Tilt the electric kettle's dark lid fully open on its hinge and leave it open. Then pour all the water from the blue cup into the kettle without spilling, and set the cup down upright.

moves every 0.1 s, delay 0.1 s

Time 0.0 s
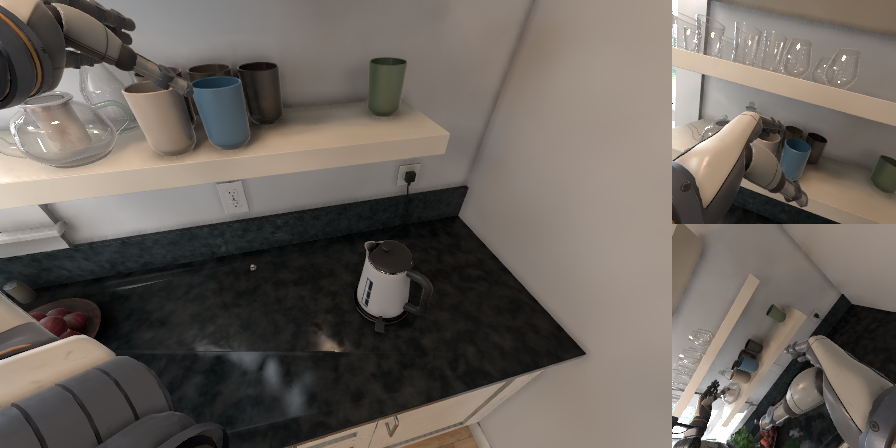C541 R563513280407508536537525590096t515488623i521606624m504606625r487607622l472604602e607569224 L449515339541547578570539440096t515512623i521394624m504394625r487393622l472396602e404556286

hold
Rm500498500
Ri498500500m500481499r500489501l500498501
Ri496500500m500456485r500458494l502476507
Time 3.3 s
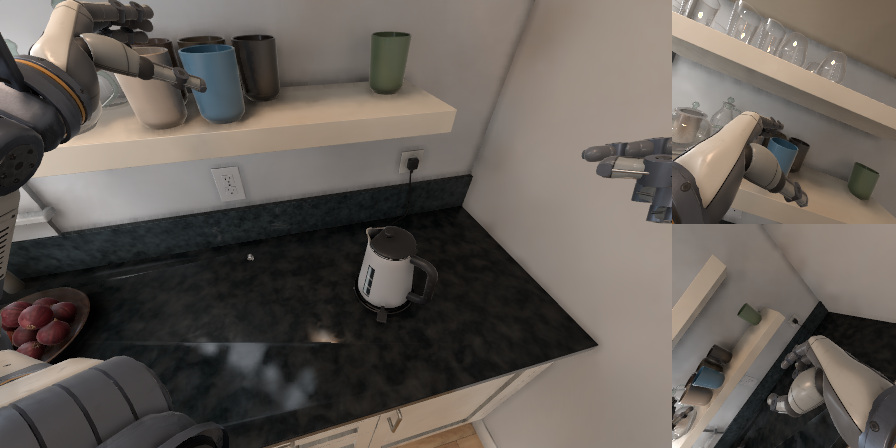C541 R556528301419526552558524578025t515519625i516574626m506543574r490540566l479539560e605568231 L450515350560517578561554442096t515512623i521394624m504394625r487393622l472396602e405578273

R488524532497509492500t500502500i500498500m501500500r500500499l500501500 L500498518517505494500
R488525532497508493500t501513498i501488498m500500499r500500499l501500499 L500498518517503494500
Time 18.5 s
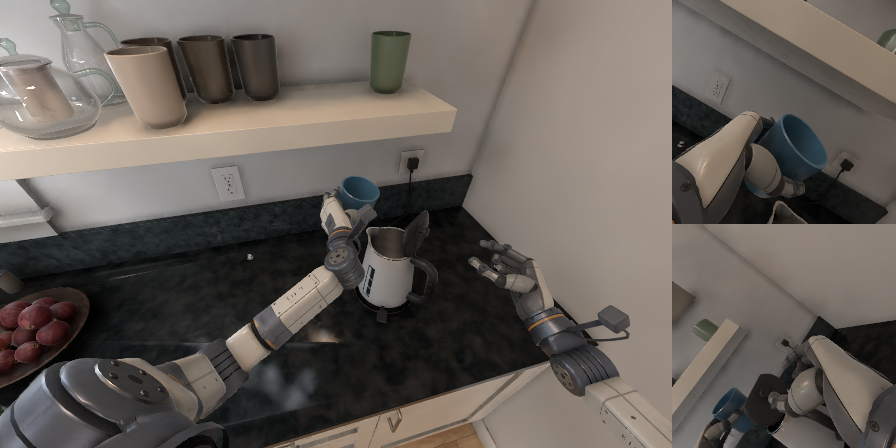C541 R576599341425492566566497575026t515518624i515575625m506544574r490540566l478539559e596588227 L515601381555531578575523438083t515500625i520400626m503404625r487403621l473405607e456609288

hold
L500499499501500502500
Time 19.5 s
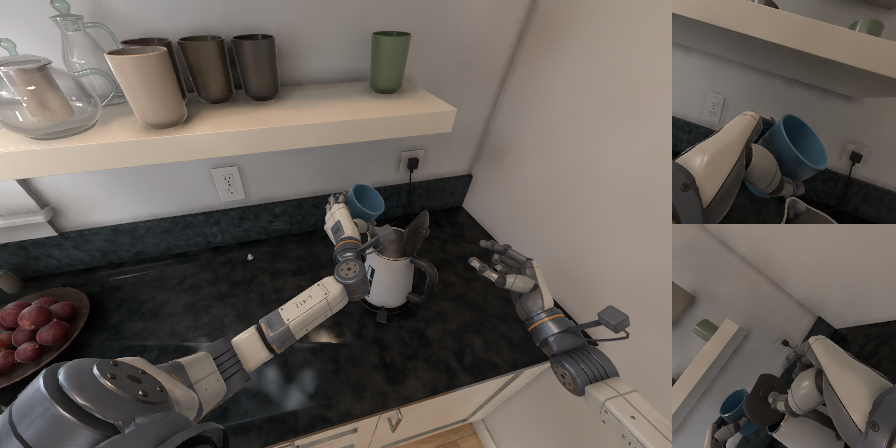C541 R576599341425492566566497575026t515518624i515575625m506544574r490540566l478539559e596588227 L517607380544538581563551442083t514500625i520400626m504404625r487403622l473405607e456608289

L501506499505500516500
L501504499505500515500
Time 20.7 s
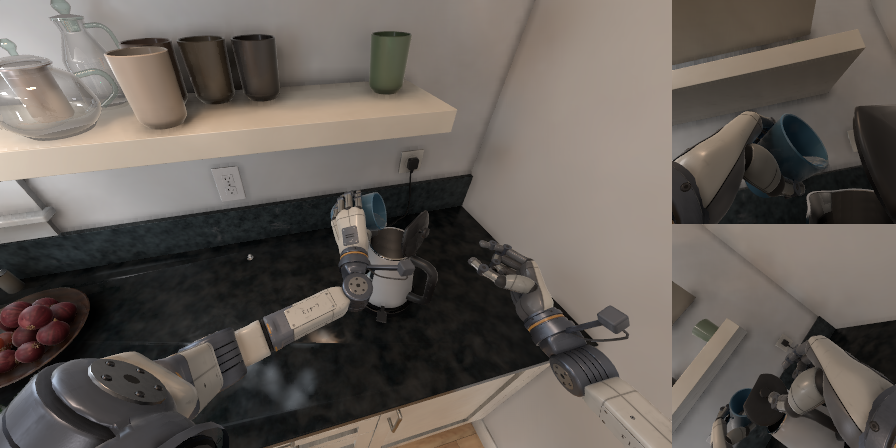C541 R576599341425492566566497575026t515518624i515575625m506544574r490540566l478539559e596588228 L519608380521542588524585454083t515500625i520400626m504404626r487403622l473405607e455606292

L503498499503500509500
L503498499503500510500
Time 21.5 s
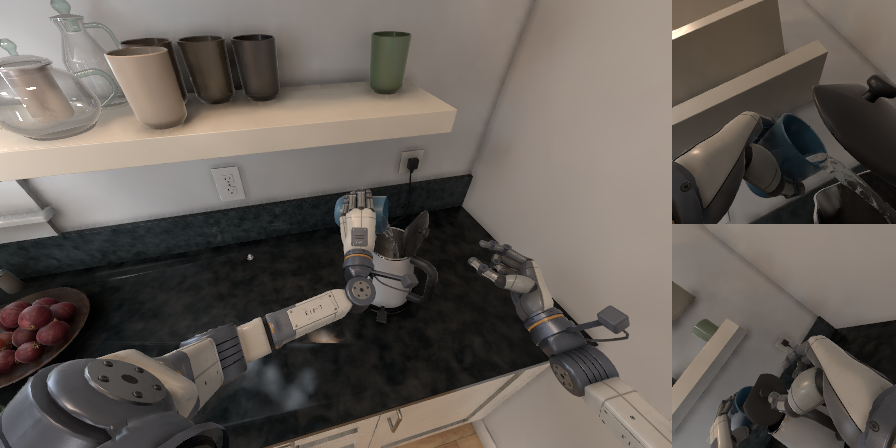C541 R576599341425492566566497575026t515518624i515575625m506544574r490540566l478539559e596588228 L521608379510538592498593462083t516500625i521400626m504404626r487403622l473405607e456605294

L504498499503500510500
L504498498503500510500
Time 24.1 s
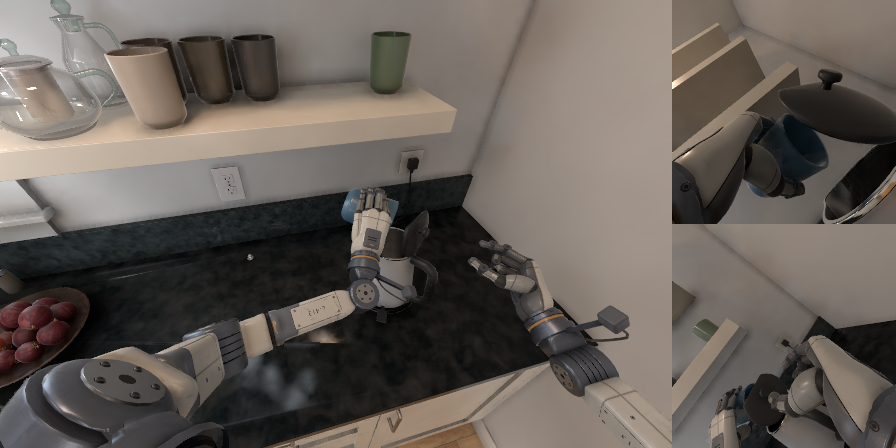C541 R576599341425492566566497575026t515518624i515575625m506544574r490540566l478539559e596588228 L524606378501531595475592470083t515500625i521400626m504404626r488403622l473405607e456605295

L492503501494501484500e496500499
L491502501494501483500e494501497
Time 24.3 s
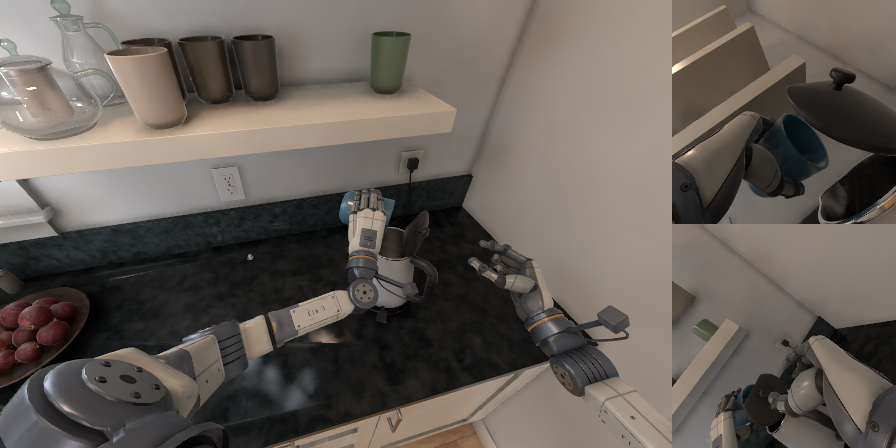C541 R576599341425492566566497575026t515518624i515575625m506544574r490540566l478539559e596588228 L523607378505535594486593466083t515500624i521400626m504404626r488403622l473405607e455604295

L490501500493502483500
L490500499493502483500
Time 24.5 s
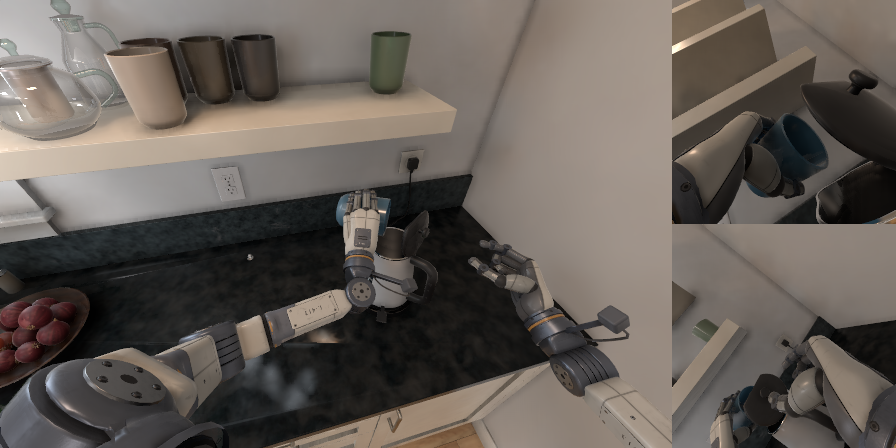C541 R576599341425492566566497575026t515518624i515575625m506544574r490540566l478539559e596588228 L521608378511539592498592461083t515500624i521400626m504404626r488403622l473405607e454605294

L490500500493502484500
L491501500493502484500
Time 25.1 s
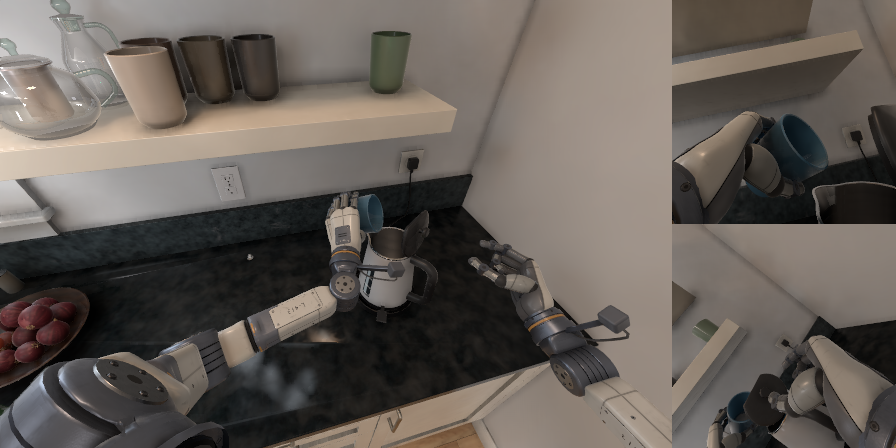C541 R576599341425492566566497575026t515518624i515575625m506544574r490540566l478539559e596588228 L515609378531546583528579446083t514500624i521400626m504404625r488402622l473405607e448606291

L489507499492503484500e487498496
L489509498492503484500e486498495
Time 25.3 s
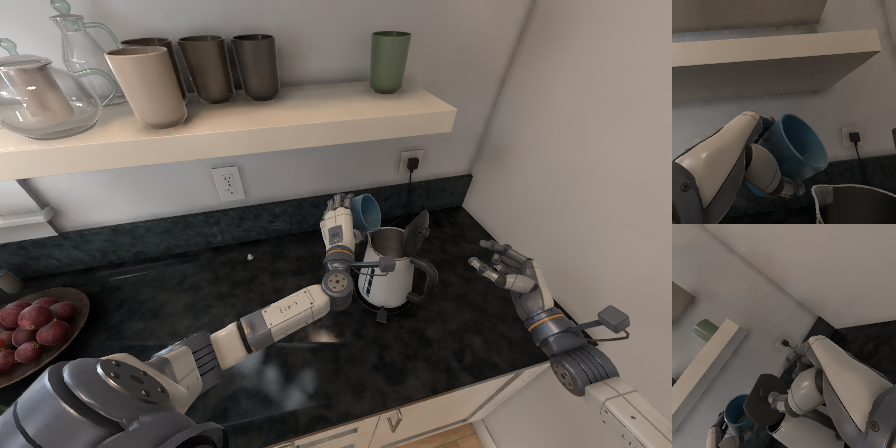C541 R576599341425492566566497575026t515518624i515575625m506544574r490540566l478539559e596588228 L513610378539546579537571440083t514500625i521400626m504404625r487402622l473405607e445605289

L488512498493504484500t501472499i500506502m500511500e486498493
L487516498492505484500
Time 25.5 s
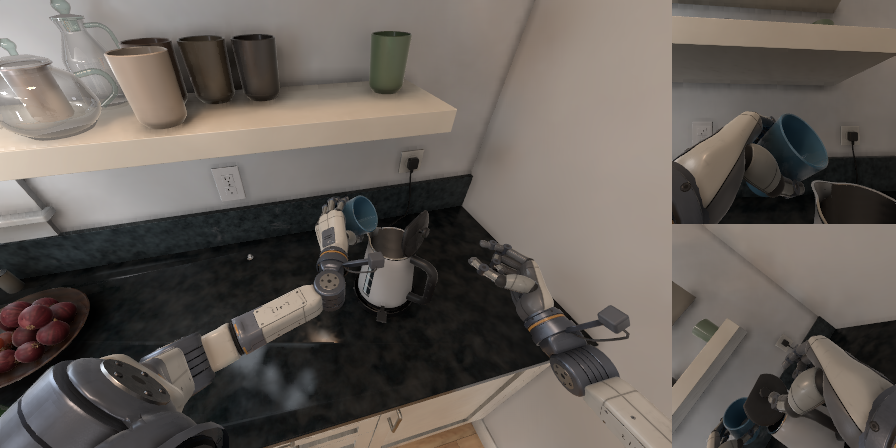C541 R576599341425492566566497575026t515518624i515575625m506544574r490540566l478539559e596588228 L511613377547546576543563435083t514500625i521400626m504404625r487402622l473405607e442605288

L486521499492505485500
L487524498492505485500
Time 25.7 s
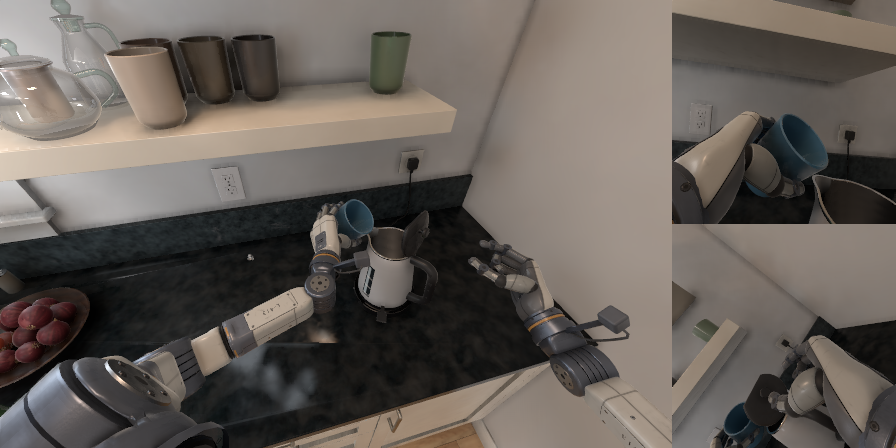C541 R576599341425492566566497575026t515518624i515575625m506544574r490540566l478539559e596588228 L509617377556544571548552430084t515500624i521398625m504404625r487402622l473405607e439605286

L486527498492505485500
L485529498492506485500e494504486
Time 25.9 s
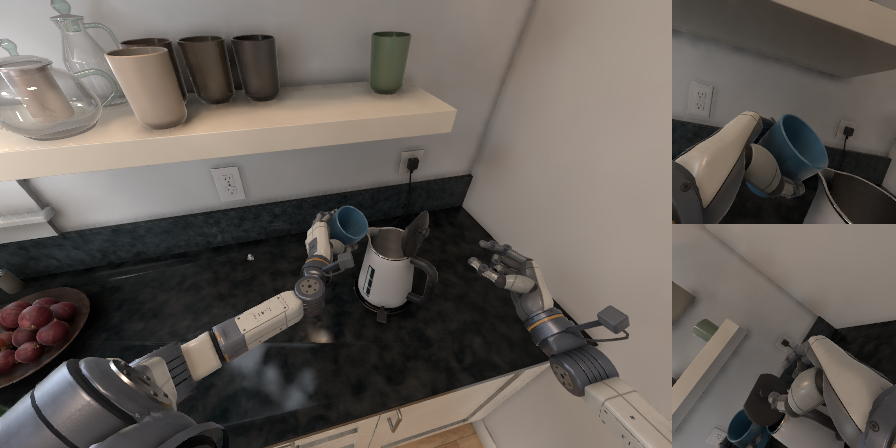C541 R576599341425492566566497575026t515518624i515575625m506544574r490540566l478539559e596588228 L506622376563542566551542425084t515500624i521398625m504404625r487402622l473405607e437605283

L485531498492507485500e501510481
L487528498493506486500e512516476
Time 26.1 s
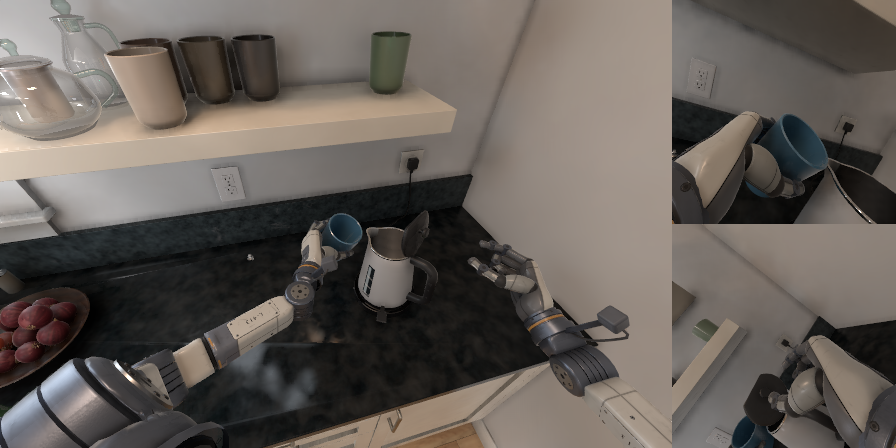C541 R576599341425492565566497575026t515518624i515575625m506544574r490540566l478539559e596588228 L503629376571538560551531420084t515500624i521398625m504404625r487402622l473405607e437607279

L492519499495504490500e527520472
L493513500496502494500e543521470
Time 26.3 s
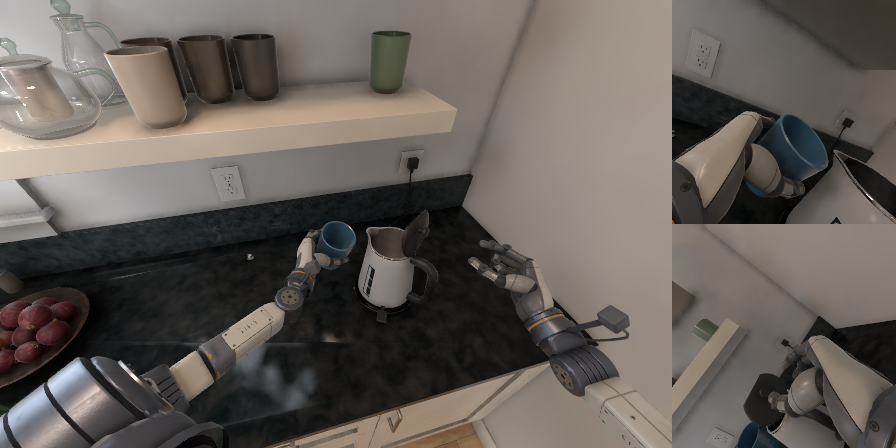C541 R576598341425492566566497575026t515518624i515575625m506544574r490540566l478539559e597588227 L501634375577534555550522416084t514500624i521398625m504404625r487402622l473405607e442611273

L492513500496502496500e558519472
L492516496497502495500e550512482
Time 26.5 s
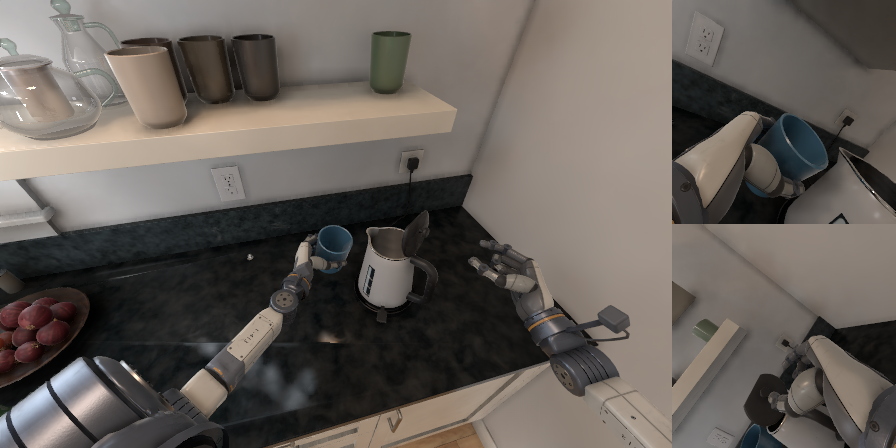C541 R576599341425492566566497575026t515518624i515575625m506544574r490540566l478539559e596588228 L500637375579532552549518415084t514500624i521398625m504404625r487402622l473405607e454616267

L493519495496502495500t502472499m500510500r500504500e527504493
L492521498496503493500e511500504
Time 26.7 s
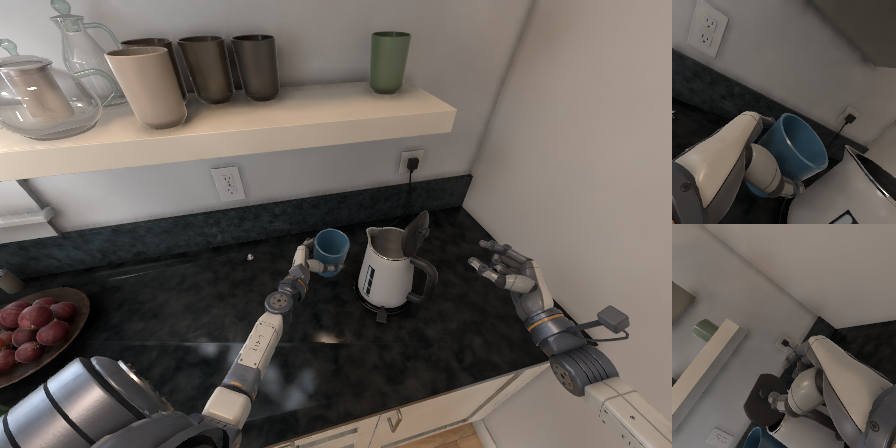C541 R576599341425492566566497575026t515518624i515575625m506544574r490540566l478539559e596588228 L498641374581530550548513413084t514500624i521398625m504404625r487402622l473405607e461617265

L491530499494504490500e504498514
L492532499495503491500e502497517
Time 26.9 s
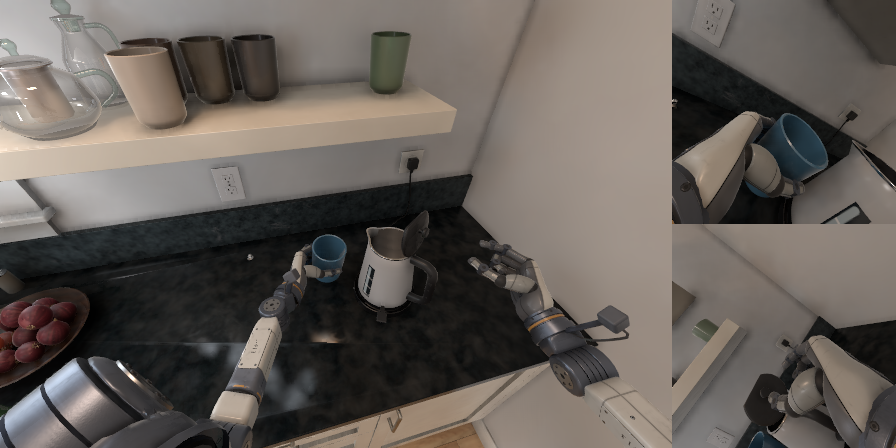C541 R576599341425492566566497575026t515518624i515575625m506544574r490540566l478539559e596588228 L497646373584527546546507412084t515500625i521398625m503404625r487402622l473405607e462616268

L494527500498502495500r501505501e504497517
L497520500499501498500
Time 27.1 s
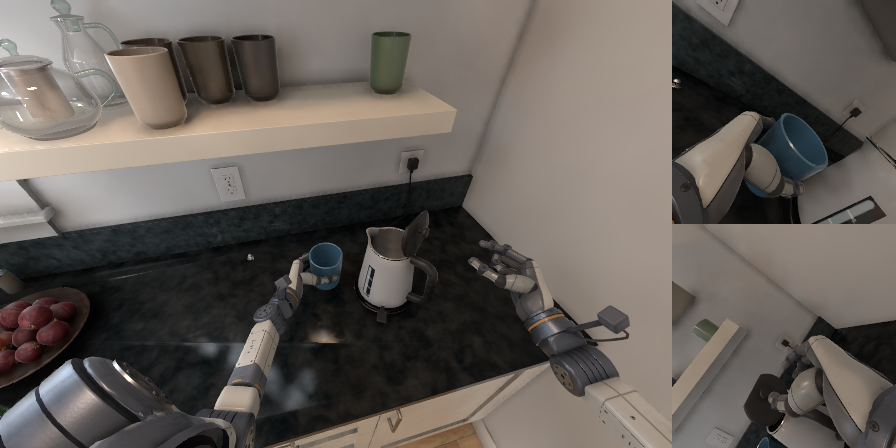C541 R576599341425492566566497575026t515518624i515575625m506544574r490540566l478539559e596588227 L495653373587523544545501411084t515500625i521398625m503404625r487402622l473405607e463616272

L500514500
L500507500
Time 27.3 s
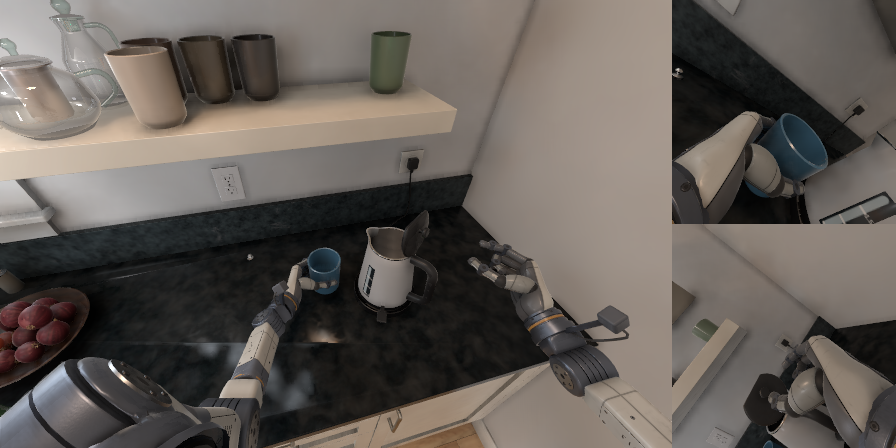C541 R576599341425492566566497575026t515518624i515575625m506544574r490540566l478539559e596588228 L495657373588522543544500410084t515500625i521398625m503404625r487402622l473405607e464615274

hold
hold
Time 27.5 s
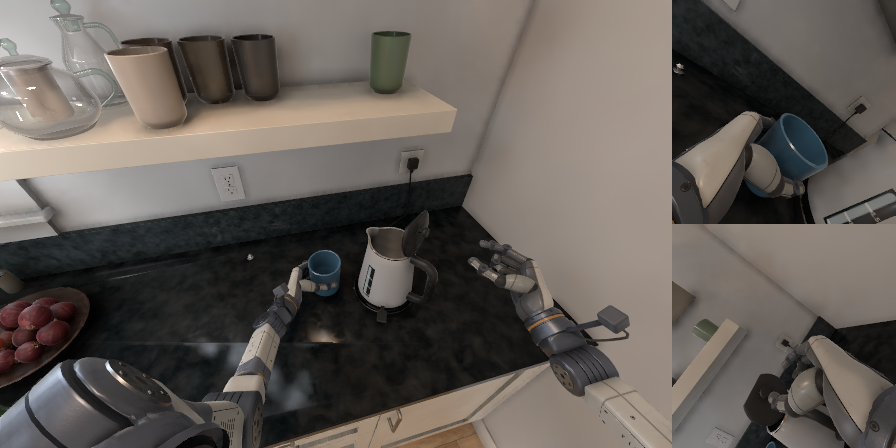C541 R576599341425492566566497575026t515518624i515575625m506544574r490540566l478539559e596588228 L495658373588522543544500410084t515500625i521398625m503404625r487402622l473405607e465615274

hold
L500501500
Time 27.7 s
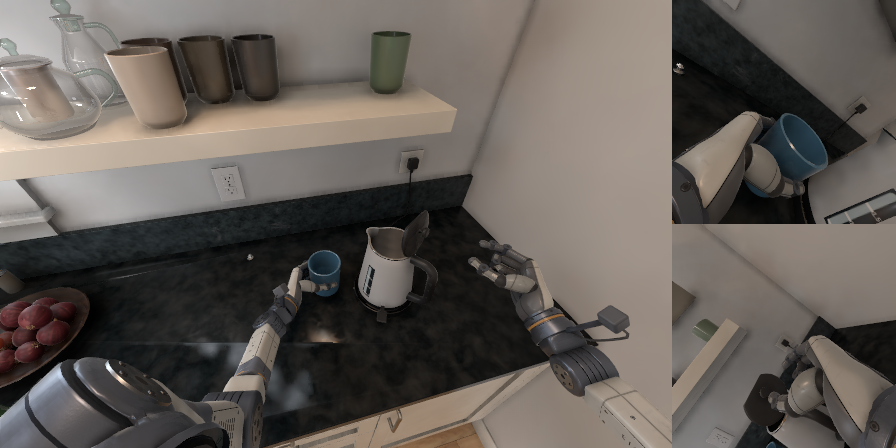C541 R576599341425492566566497575026t515518624i515575625m506544574r490540566l478539559e596588228 L495658373588522543544500410084t515500625i521398625m503404625r487402622l473405607e465615274

L500503500
L500504500
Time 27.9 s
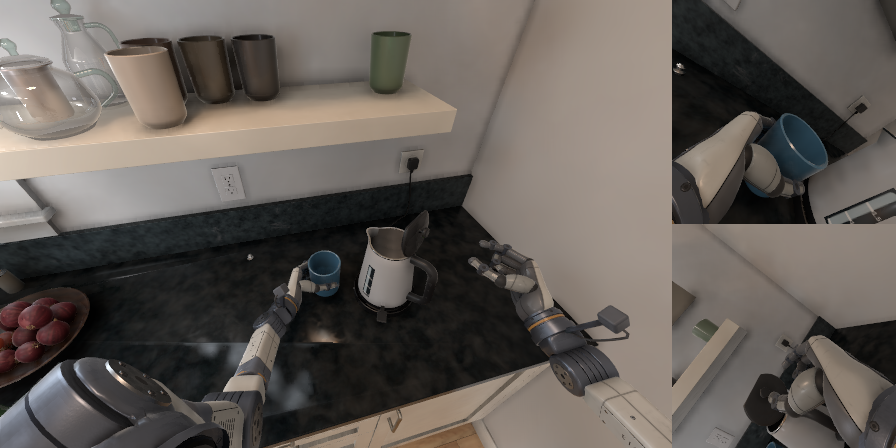C541 R576599341425492566566497575026t515518624i515575625m506544574r490540566l478539559e596588228 L495659373588522543544500410084t515500625i521398625m503404625r487402622l473405607e465615275

L500504500
L500504500
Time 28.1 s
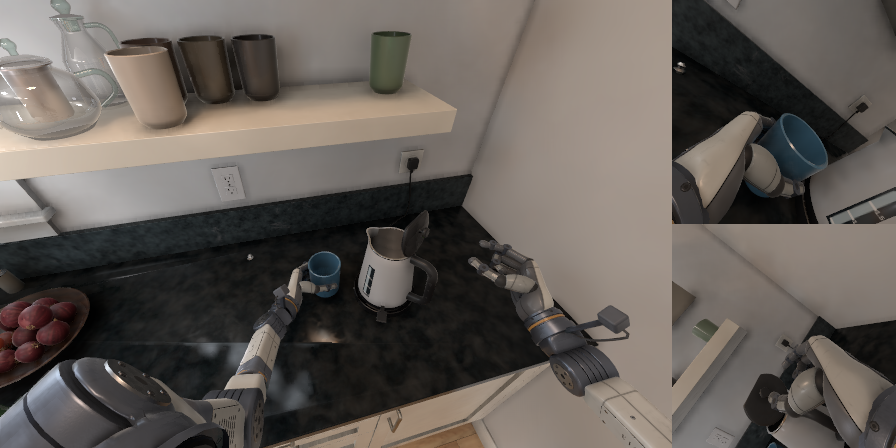C541 R576599341425492566566497575026t515518624i515575625m506544574r490540566l478539559e596588228 L495660373588522543544500410084t515500625i521398625m503404625r487402622l473405607e465614276

L500504500
L500499500
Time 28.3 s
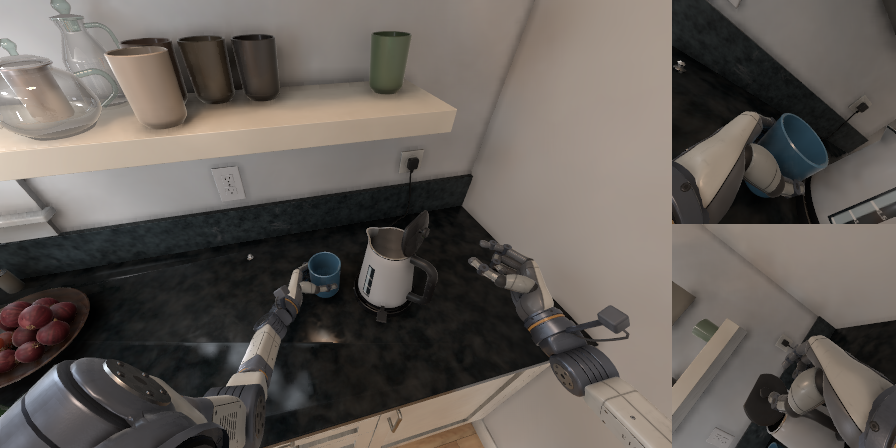C541 R576599341425492566566497575026t515518624i515575625m506544574r490540566l478539559e596588228 L495660373588522543544500410084t516499625i521398625m503404625r487402622l473405607e465614277

L500498499
hold
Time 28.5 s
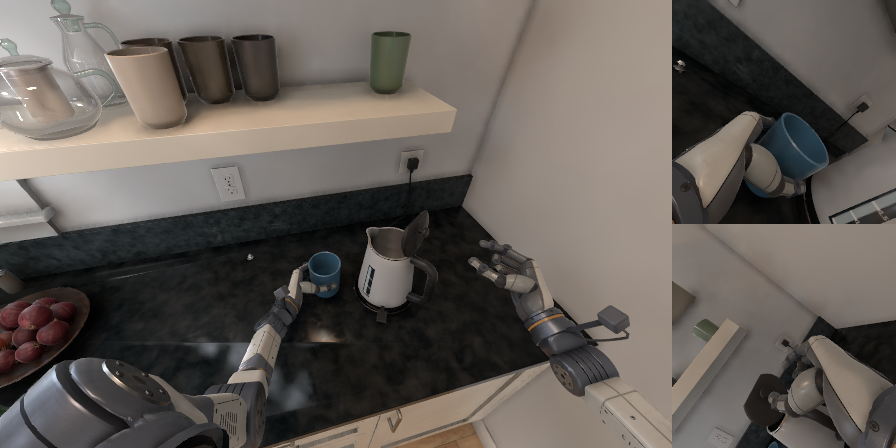C541 R576599341425492566566497575026t515518624i515575625m506544574r490540566l478539559e596588228 L495660373587522543544500410084t516499625i521398625m503404625r487403622l473405607e465614276

hold
hold
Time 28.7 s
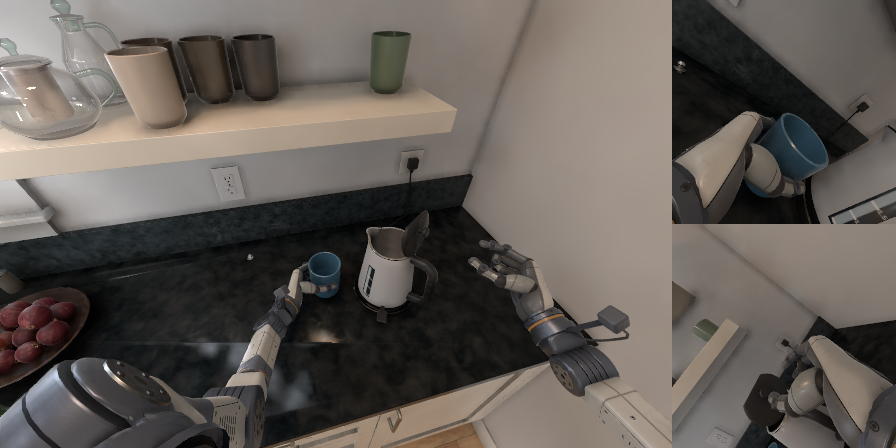C541 R576599341425492566566497575026t515518624i515575625m506544574r490540566l478539559e596588228 L495660373587522543544500410084t516499625i521398625m503404625r487402622l473405607e465614276

hold
L500500500t500477500i500507502m501509500r500503500
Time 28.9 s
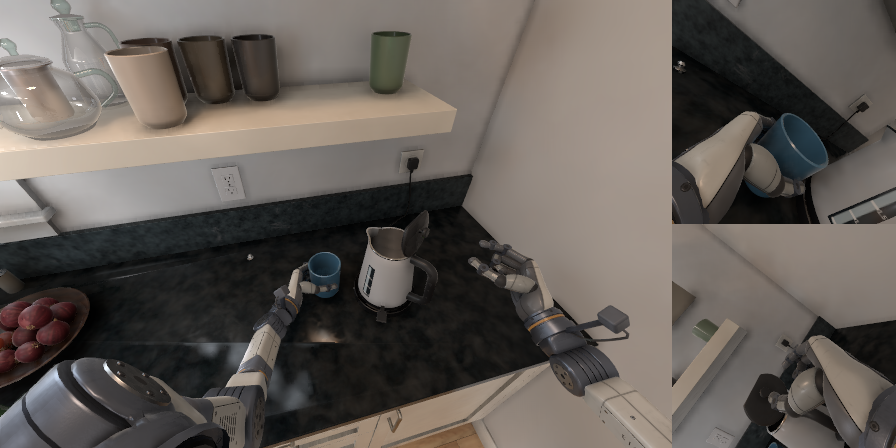C541 R576599341425492566566497575026t515518624i515575625m506544574r490540566l478539559e596588228 L495660373588522543544500410084t516499625i521398625m503404625r487402622l473405607e465614276

Lt500490501i500503501m500504500r500501500
Lt500501500i499500500m500499500r500499500l500499500
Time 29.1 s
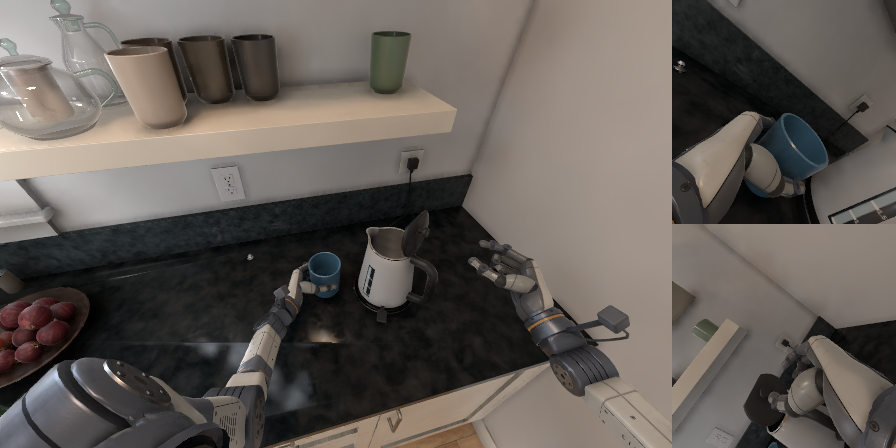C541 R576599341425492566566497575026t515518624i515575625m506544574r490540566l478539559e596588228 L495660373588522543544500410085t516500625i521396625m504404625r487402622l473405607e465614276

Lt500502500i500499500m500497500r500497500l500497499
Lt500503500i500498499m500495500r500495500l500496498
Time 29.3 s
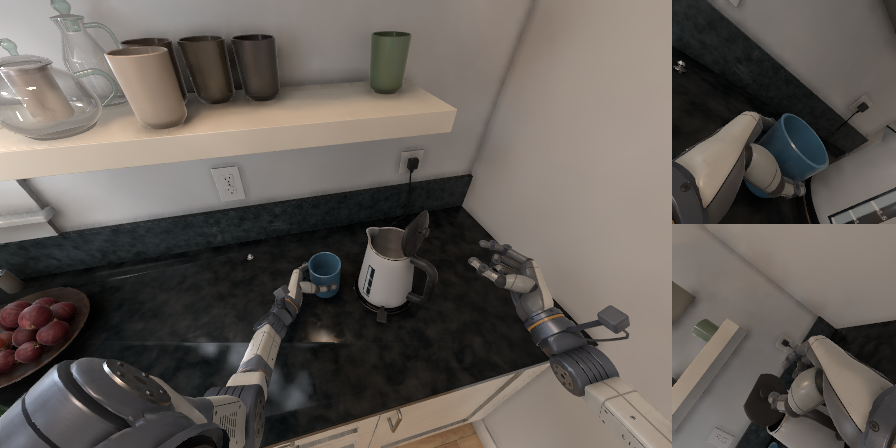C541 R576599341425492566566497575026t515518624i515575625m506544574r490540566l478539559e596588228 L495660373588522543544500410088t515502624i520396625m503403625r487402622l473404606e465614276

Lt500511498m500491500r500493500l500492495
Lt500512498l499492495
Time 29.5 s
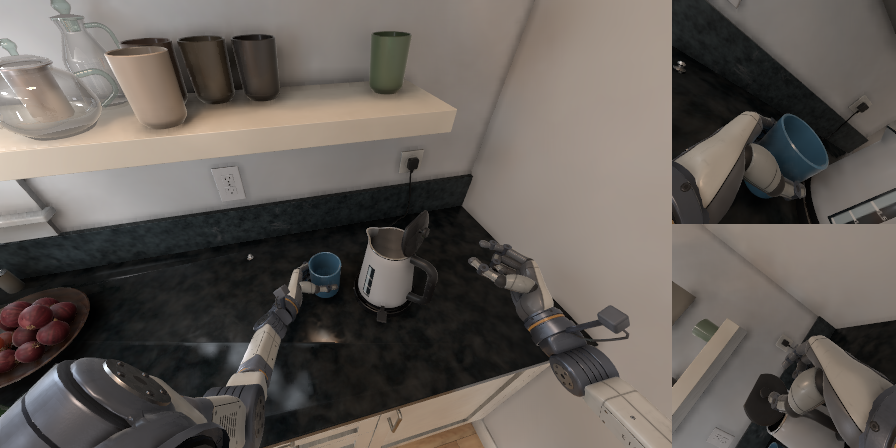C541 R576599341425492566566497575026t515518624i515575625m506544574r490540566l478539559e596588228 L495660373588522543544500410092t515504624i521396625m503399626r487398622l473401605e465614276

Lt500508498i501497499r500497500l499495497
Lt500501500i501496499m501499500
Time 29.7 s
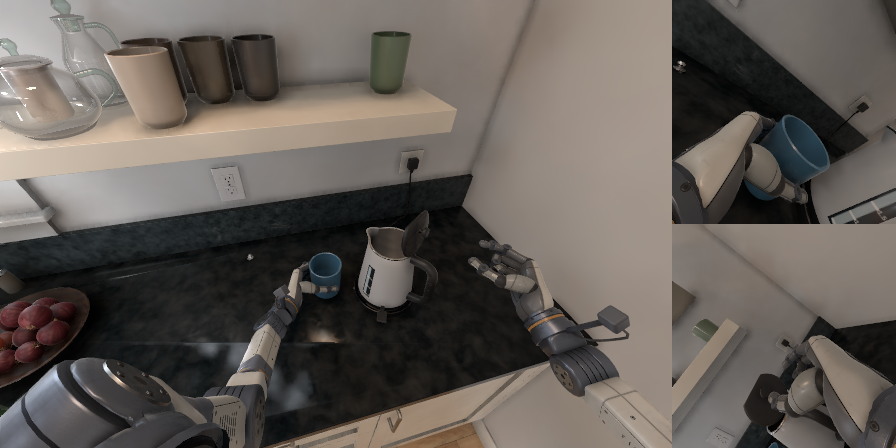C541 R576599341425492566566497575026t515518624i515575625m506544574r490540566l478539559e596588228 L495660373588522543544500410096t515514622i520397625m503394626r487394622l472395602e465614276

Li501496499r500499500l500500501
Lt500498501i500498499
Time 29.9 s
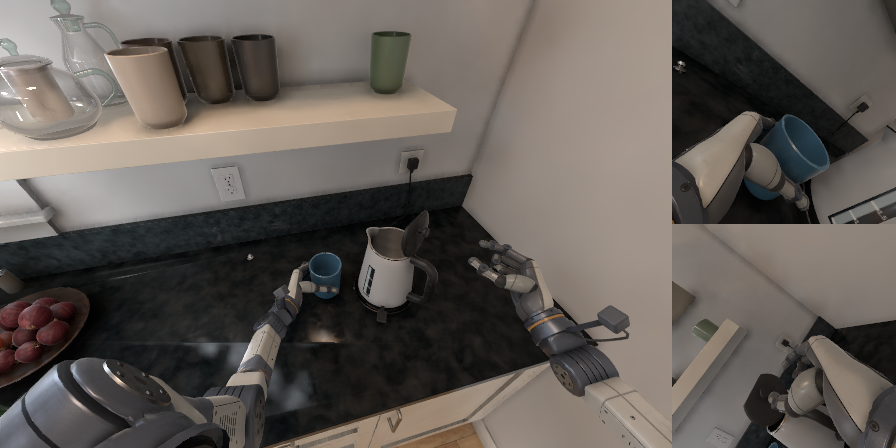C541 R576599341425492566566497575026t515518624i515575625m506544574r490540566l478539559e596588228 L495660373588522543544500410096t515514623i521394624m504394626r487394622l472395601e465614276

L497499498
L493496496i499500500
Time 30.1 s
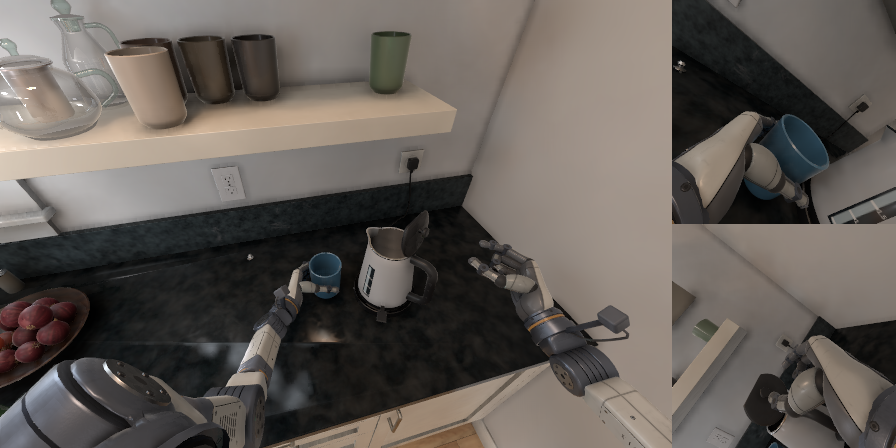C541 R576599341425492566566497575026t515518624i515575625m506544574r490540566l478539559e596588228 L495660373588522543544500410096t515513623i521395624m504394626r487393622l472395602e465615276

L486492493i500498499
L478488490
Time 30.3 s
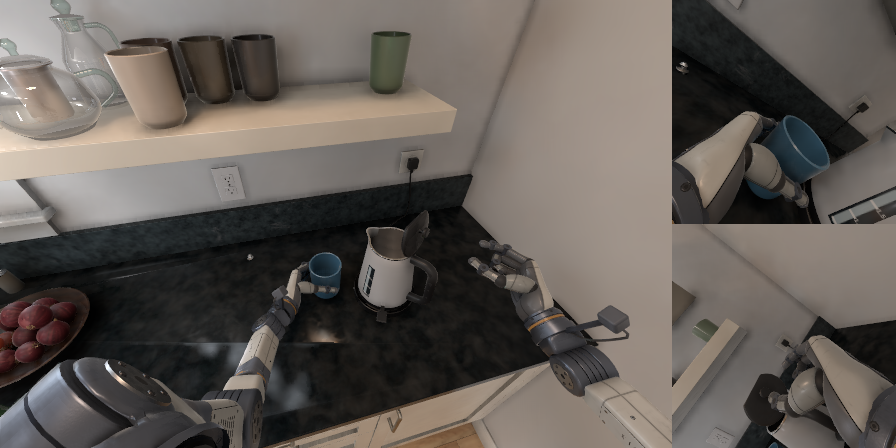C541 R576599341425492566566497575026t515518624i515575625m506544574r490540566l478539559e596588228 L493659372588522543544500410096t515512623i521396625m504394626r487393622l472395602e462615273

L470485486
L465482483e463499474
